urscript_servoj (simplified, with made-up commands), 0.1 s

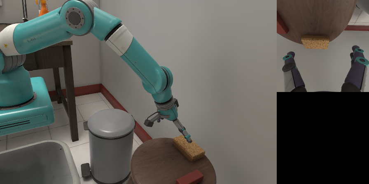R joints 39 58 75 21 35 -165, 536 -307 546, 43 -2 -90, -5 100 -5, 106, tips 0 -75 115, 10 73 117, -10 73 117. Torso joints 259. Camera 127 -702 956, 48 76 -44, 86 -50 7
servoj([0.6726, 1.0045, 1.3032, 0.3710, 0.6067, -2.8810])
rq_move(0)
set_thumb([0.000, -0.075, 0.115])
set_index([0.010, 0.073, 0.117])
set_middle([-0.010, 0.073, 0.117])
set_torso([0.259])

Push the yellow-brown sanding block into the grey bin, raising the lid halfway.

servoj([0.7026, 1.0963, 1.1851, 0.4136, 0.5995, -2.8943])
